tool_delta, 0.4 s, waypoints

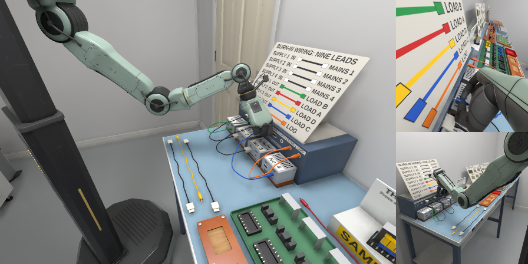R 255 437 683, 22 94 27, 26 21 -94, 0, tips 22 43 128, 25 66 130, 8 54 75, -14 52 66. Base. Camera 547, -2 53 85, 100 4 0

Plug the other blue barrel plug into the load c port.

R502500501500500500500t503517490i504482488m500500501r500500501 B500500500
